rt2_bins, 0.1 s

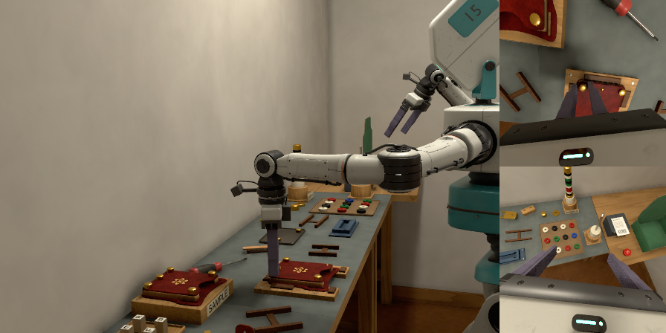R 462 -330 1131, 57 -3 -82, -6 -100 0, 128. L 390 590 888, 0 0 -100, 56 -83 1, 27. Base. Camera -331 1575 1338, 61 -77 -16, -79 -62 -4

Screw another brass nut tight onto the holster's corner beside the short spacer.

0 128 128 128 128 128 128 0 128 128 128 128 128 171 202 128 128 128
